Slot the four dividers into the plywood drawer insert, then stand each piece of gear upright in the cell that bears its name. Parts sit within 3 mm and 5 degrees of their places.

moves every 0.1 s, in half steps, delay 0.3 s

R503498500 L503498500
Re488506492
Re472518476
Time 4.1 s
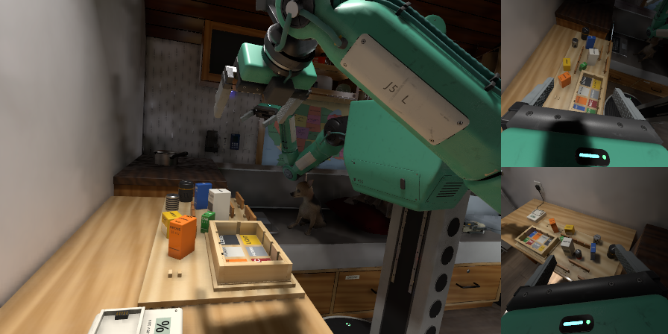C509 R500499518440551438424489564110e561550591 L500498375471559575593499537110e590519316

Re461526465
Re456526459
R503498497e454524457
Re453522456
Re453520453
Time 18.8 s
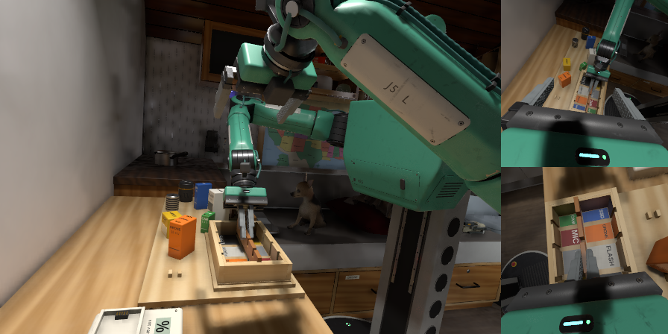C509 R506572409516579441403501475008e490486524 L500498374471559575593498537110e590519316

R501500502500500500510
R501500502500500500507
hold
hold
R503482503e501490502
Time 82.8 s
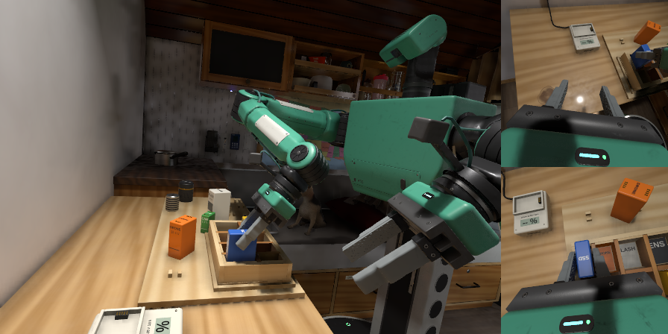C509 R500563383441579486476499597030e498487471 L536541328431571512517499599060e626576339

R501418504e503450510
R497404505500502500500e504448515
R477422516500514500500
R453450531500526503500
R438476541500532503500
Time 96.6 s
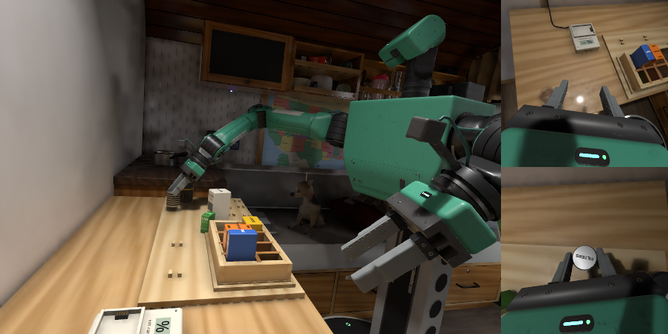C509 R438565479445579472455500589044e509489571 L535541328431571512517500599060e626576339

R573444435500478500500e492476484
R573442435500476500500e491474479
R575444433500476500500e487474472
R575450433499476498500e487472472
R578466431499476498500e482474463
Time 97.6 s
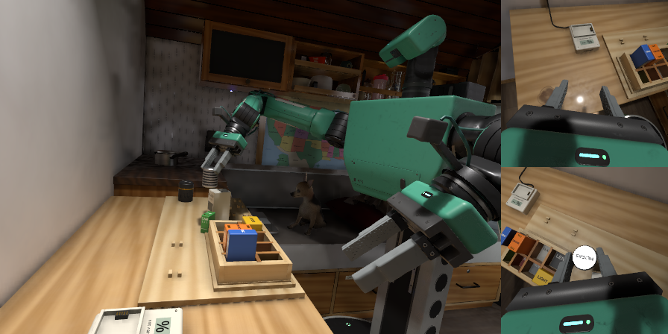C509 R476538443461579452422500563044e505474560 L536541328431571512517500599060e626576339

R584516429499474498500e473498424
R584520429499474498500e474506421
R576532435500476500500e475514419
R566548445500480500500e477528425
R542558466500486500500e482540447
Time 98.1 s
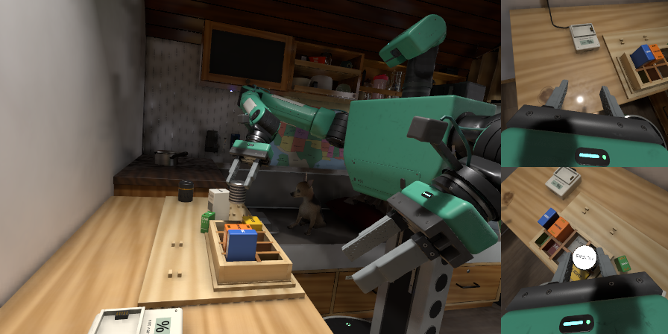C509 R498543423474579444409500542044e496472541 L536541328431571512517500599060e626576339

R518556488e489542470
R506534501e494526489
hold
hold
hold
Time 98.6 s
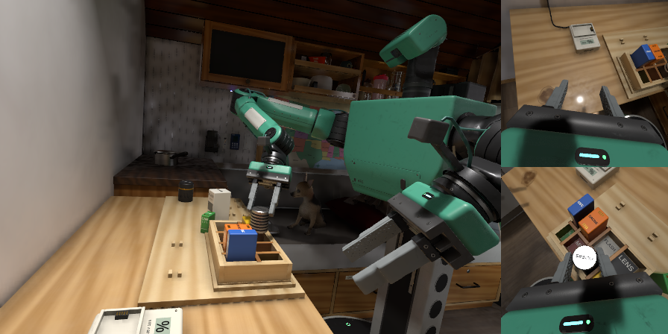C509 R512556410483579441404500527044e491480524 L536541328431571512517499599060e626576339

hold
hold
R500498503
hold
R500498503
hold
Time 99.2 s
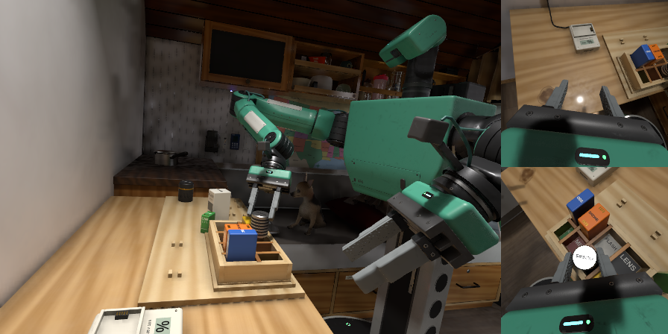C509 R512558410483579441404500527044e491481524 L536541328431571512517500599060e626576339

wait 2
R503522503497500500500
R504546502
R501552502e495540488
R501542502
R504524502
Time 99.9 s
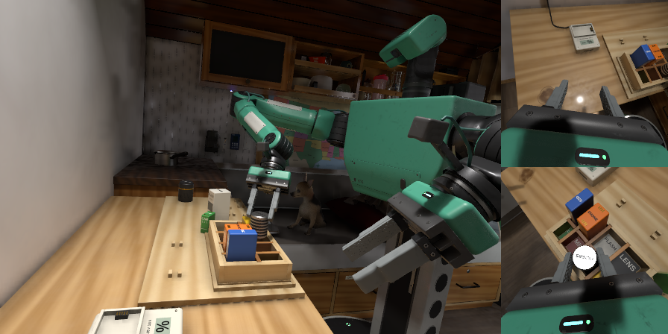C509 R512560410483579440404500527044e490483525 L536541328431571512517500599060e626576339

hold
hold
hold
R501500502500500500510
R501500502500500500507
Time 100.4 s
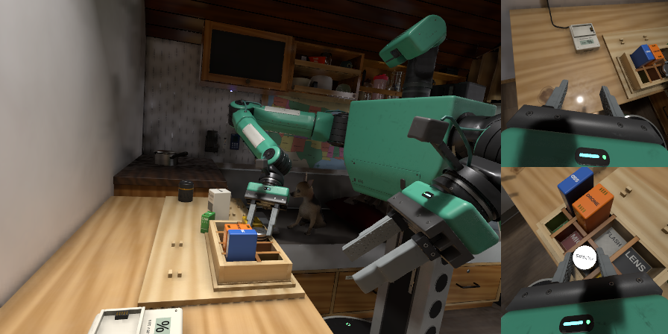C509 R512569410483578440404500527044e490491524 L536541328431571512517500599060e626576339

hold
hold
R501494502
R501468502
R498442507500502500500e506454508
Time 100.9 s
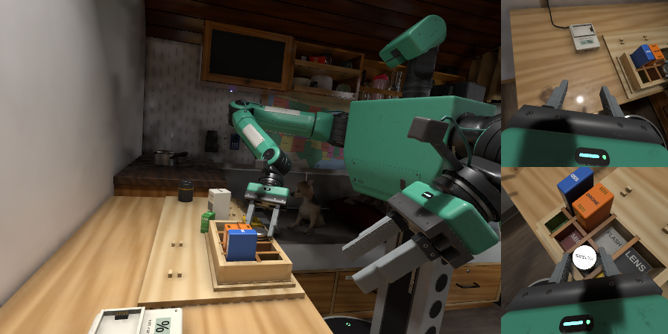C509 R512569410483578440404501527051e490491523 L536541328431571512517500599060e626576339

R484428531500512500500e512446534
R468428555502522499500e517454564
R456442575502530499500e523466575
R448458584503534500524e525478578
R446470589503538500500e526492579
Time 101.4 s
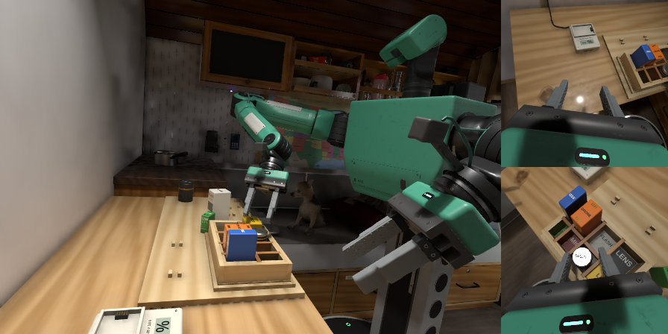C509 R510557415480578441406500533051e491483528 L536541328431571512517499599060e626576339

R447476590502538499500e530500577
R447482590502536499500e533502574
R447490590503538500500e530506568
R449496589503538497500e531512563
R449500586503536497500e531514560
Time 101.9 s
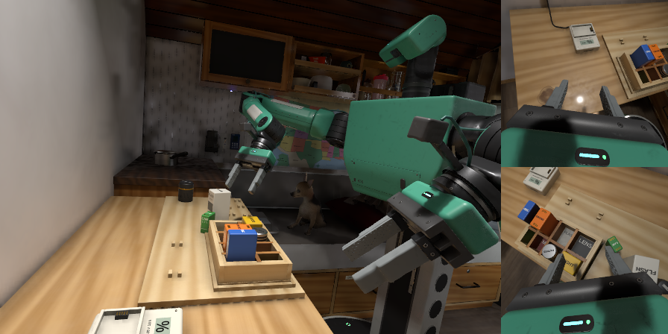C509 R495547438463579452422501562075e499478550 L536541328431571512517500599060e626576339

R459516573503530500500e523516541
R471526553503522500500
R486520527500512500500
hold
R501498502
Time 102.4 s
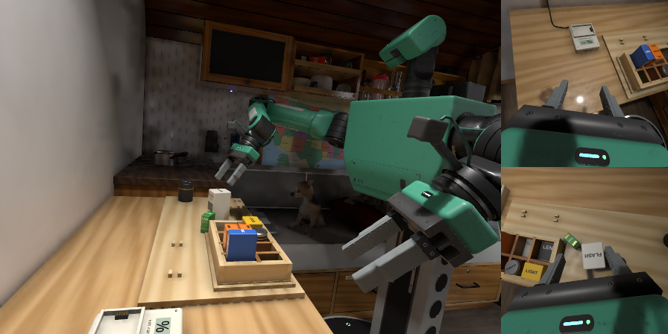C509 R482549460451581468445500584075e507481567 L536541328431571512517500599060e626576339

hold
R502500499
R499518496
R498534494503500500500
R496536495
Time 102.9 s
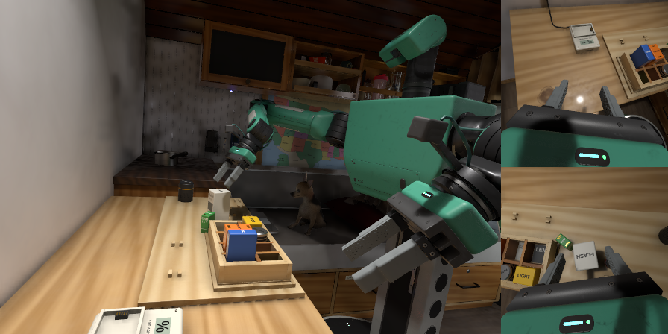C509 R481550462450581469448500586075e509483569 L536541328431571512517500599060e626576339

R497528497
R500516500
hold
hold
R503498500500500500462
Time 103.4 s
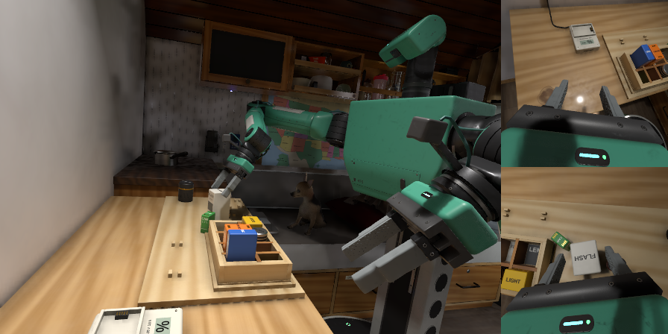C509 R480558461450581471448499586075e506486566 L536541328431571512517500599060e626576339

hold
hold
hold
hold
hold
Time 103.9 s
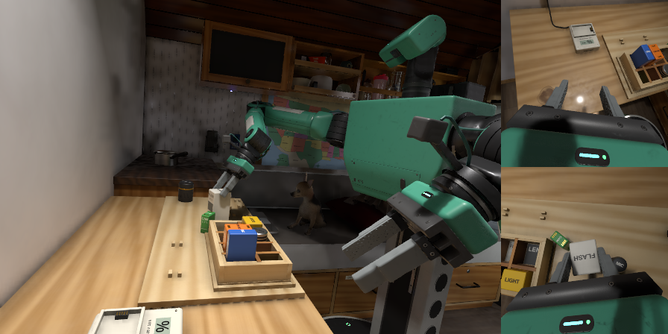C509 R480559461450581471448499586048e506486566 L536541328431571512517500599060e626576339

hold
hold
R502498499
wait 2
R503498500
hold
R503494500
R503470500e503484500
R503440497e507470505
R507418486498502501500e503462495
R511408475498504501500e496460480
R517420452500508500500e478454448
R521444431500510500500e464454416
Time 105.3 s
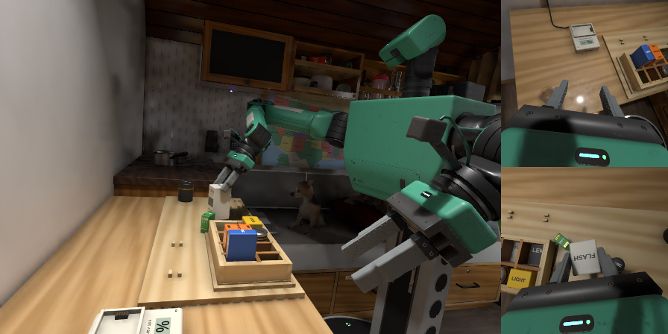C509 R480552461450581471448499586048e507483567 L535541328431571512517500599060e626576339

R525470414500512500500e457460391
R527490410498514501500e459470378
R529498409498514501500e466480370
R530500408500514500500e473484369
R530502408500514500500e481488370
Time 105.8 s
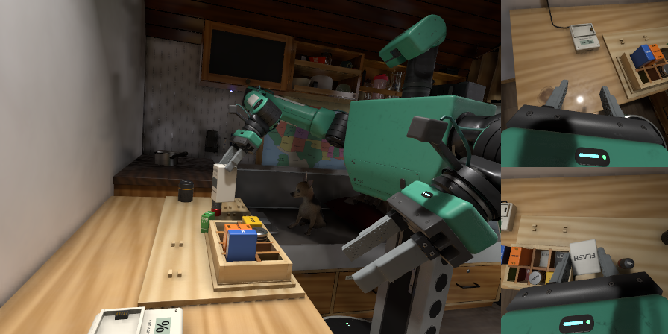C509 R484535446448581475456499590048e500471550 L536541328431571512517500599060e626576339

R529504409498514501500e491494373
R528508412498514501500e497502380
R526516419500512500500e502510389
R518530446500508500500e500520425
R509540477e497528458
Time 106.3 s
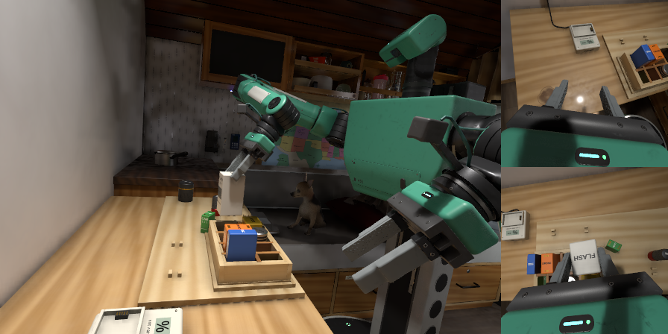C509 R491537420444581483469499595048e494466515 L536541328431571512517500599060e626576339

R503528497e497518484
hold
hold
hold
hold
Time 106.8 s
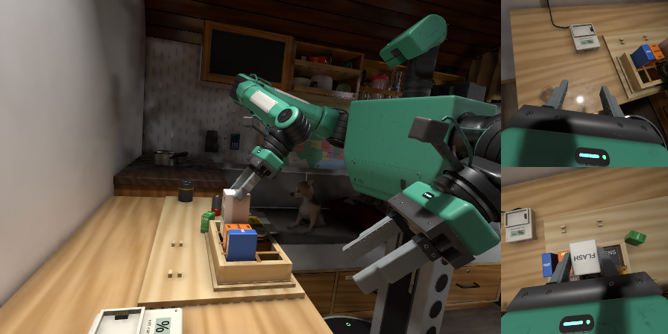C509 R495545407443581486475499597048e493470497 L536541328431571512517500599060e626576339

hold
R500496503
R498496504
hold
hold
hold
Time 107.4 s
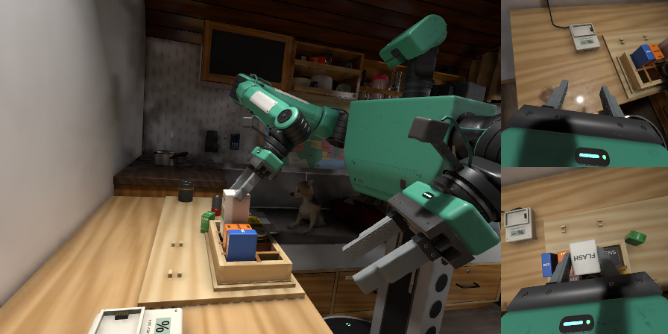C509 R495545407443581486475499597048e493470497 L536541328431571512517499599060e626576339

R503522503
R504546502500502500500
R503552503
R500542503
R503522503
R503504503
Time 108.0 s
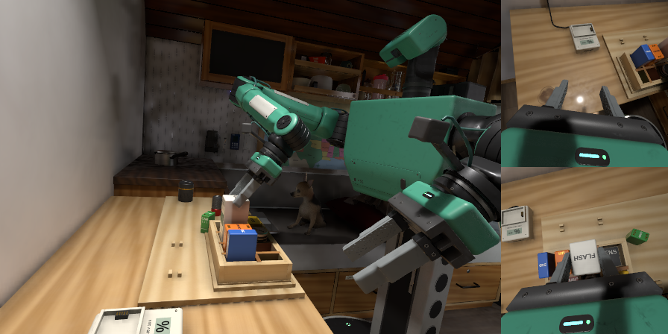C509 R495550408443581487475499597048e493474496 L536541328431571512517500599060e626576339

hold
hold
R501500502500500500510
R501500502500500500506
R500494503
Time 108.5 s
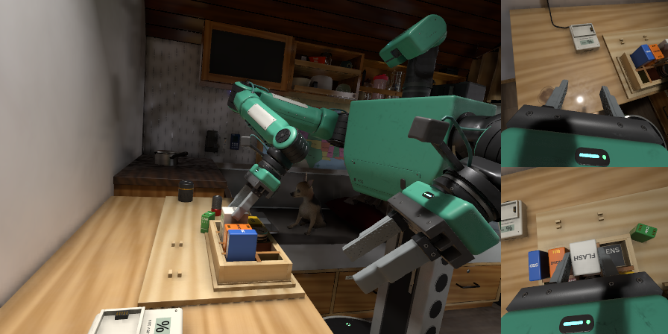C509 R495556408443581487476499597048e492477495 L536541328431571512517500599060e626576339

R500470503e504478505
R499444508
R485438533
R471450563
R459474583e498486592
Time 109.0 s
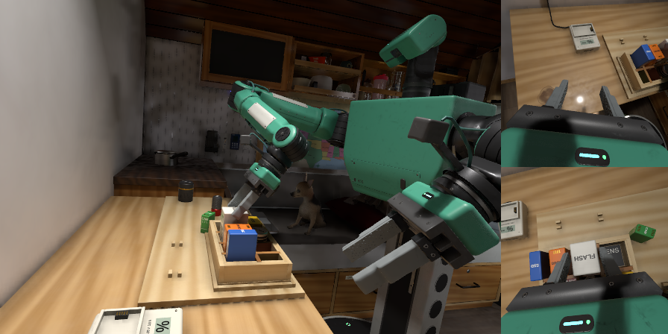C509 R495554408443581487476499597054e492475495 L536541328431571512517499599060e626576339

R454494592500502503500e499500599
R453504593e503508601
R453508593500502500530e508512605
R454508595500502500500e514516605
R454510595e520518603
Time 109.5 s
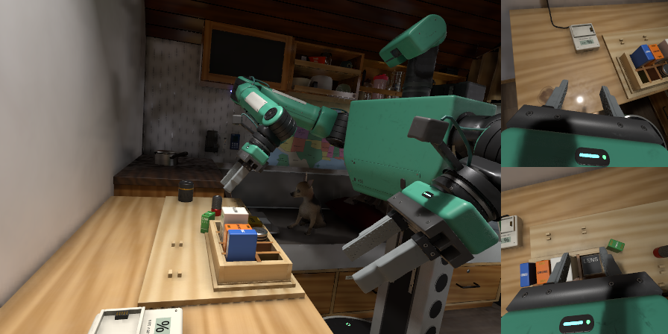C509 R487544424442581487476499597054e492470516 L536541328431571512517500599060e626576339

R453510593498502501500e526520601
R451510595e532522598
R454508595501502502500e536524594
R454508595e541524591
R454510592500502503500e544526585
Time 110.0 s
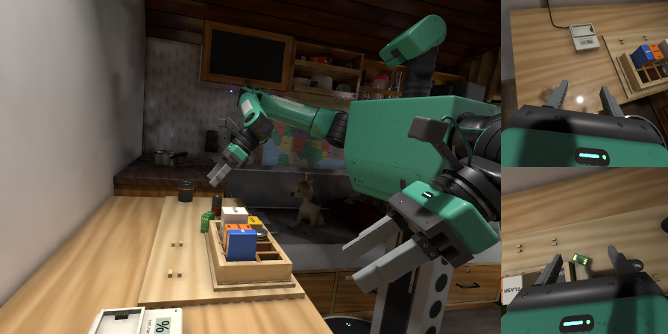C509 R473547450442580487477500597084e497474546 L536541328431571512517500599060e626576339

R454510592e546526578
R454508592e548526571
R453506593500502500500e550528567
R454510595e551530562
R454510592498502501500
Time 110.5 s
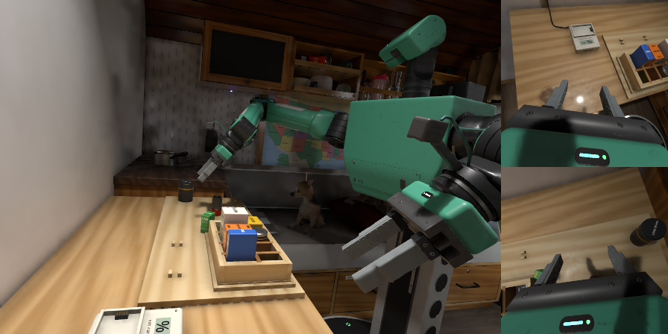C509 R460550476441580488479499598084e510481571 L536541328431571512517500599060e626576339

R456510591500502503500
R456512588
R465522570
R477528550500502500500
R489518527
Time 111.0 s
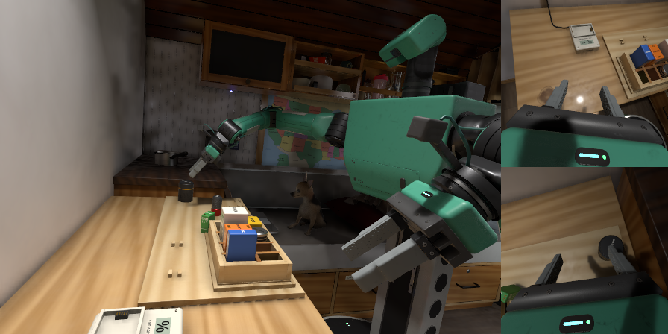C509 R447553502440579488480500598084e525489588 L536541328431571512517500599060e626576339

hold
hold
hold
hold
hold
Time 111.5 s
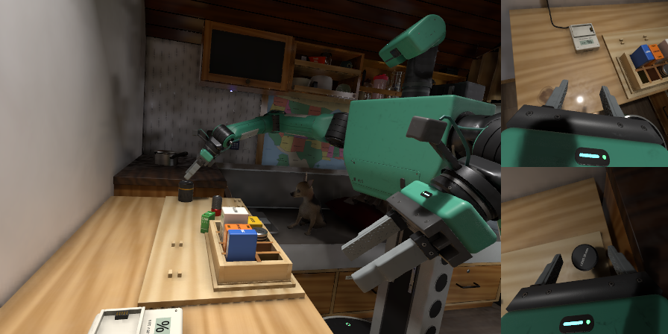C509 R441558514440579488481500598084e529493592 L535541328431571512517500599060e626576339

R503498497
R505498496
R505498496
hold
hold
R497518500501500502500
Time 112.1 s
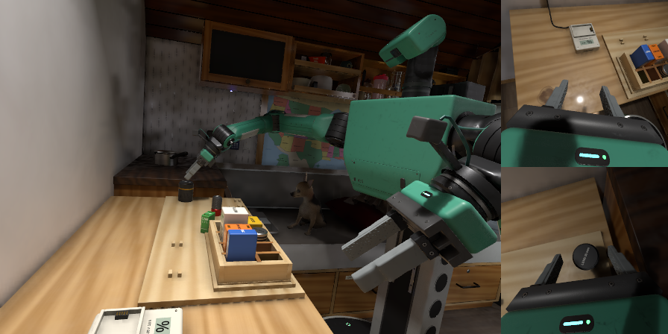C509 R441558513440579488481500598084e529493592 L536541328431571512517500599060e626576339

R493540498
R493544498
R494534499498500501500
R500516500
R502502499
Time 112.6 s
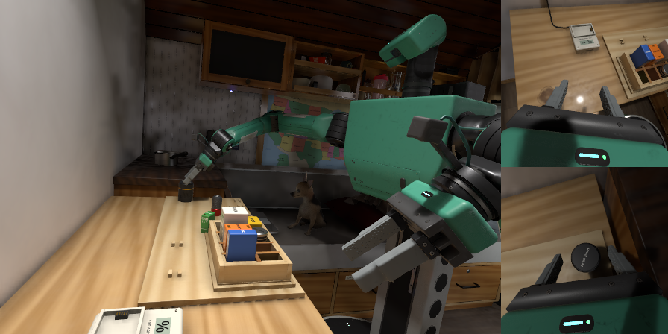C509 R440564512440579489481499598084e527493590 L536541328431571512517500599060e626576339

hold
R503498500500500500462
R503498500
hold
hold
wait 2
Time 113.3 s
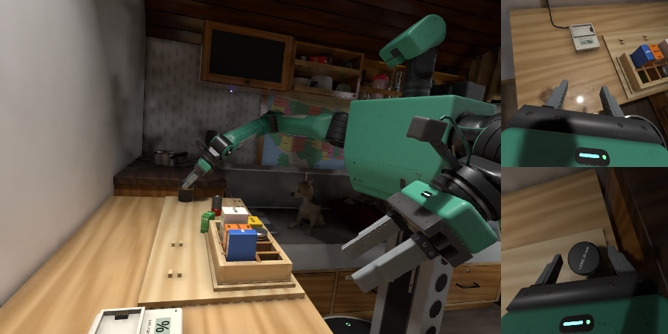C509 R440568513440579488481500598084e526494589 L536541328431571512517500599060e626576339

hold
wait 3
R507468489500496500500
R515442474500492500500
R532440448501482502500
R547452422501474502500
